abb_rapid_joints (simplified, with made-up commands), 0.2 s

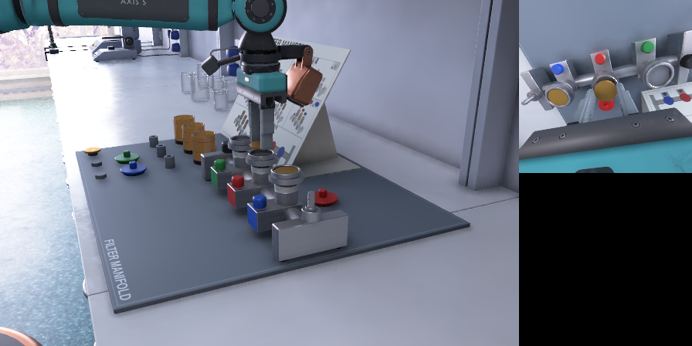R joints 20 10 83 0 87 -21, 722 -241 142, 0 0 -100, -2 100 0, 39. Base. Camera 410 -1029 391, 34 87 -35, 93 -37 -2
MoveAbsJ [20.1,10.3,83.0,0.1,86.7,-21.2], v10, fine, tool0;
g_MoveTo 38.8;
Set_base [0.0,0.0,0.0];

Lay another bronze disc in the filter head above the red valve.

MoveAbsJ [20.1,10.3,83.5,0.0,86.0,-21.4], v30, fine, tool0;
g_MoveTo 34.9;
